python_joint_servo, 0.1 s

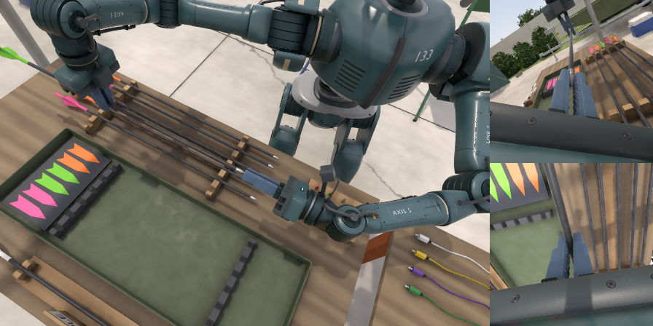R joints 120 99 -95 90 -95 114 -82, 291 -606 1020, 0 1 -100, -95 30 0, 7. L joints 73 3 -84 73 -18 38 48, 405 -250 1022, -31 -95 0, -71 23 -66, 7. Torso joints 347. Base. Camera 664 -260 1517, -50 -1 -87, -17 98 9
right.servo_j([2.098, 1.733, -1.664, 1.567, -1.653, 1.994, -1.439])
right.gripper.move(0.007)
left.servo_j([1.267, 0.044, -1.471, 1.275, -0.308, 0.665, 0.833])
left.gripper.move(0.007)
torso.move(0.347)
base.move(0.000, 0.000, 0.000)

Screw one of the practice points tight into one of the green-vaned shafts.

right.servo_j([2.098, 1.732, -1.664, 1.568, -1.654, 1.994, -1.440])
right.gripper.move(0.000)
left.servo_j([1.193, 0.032, -1.369, 1.271, -0.477, 0.695, 0.417])
left.gripper.move(0.000)
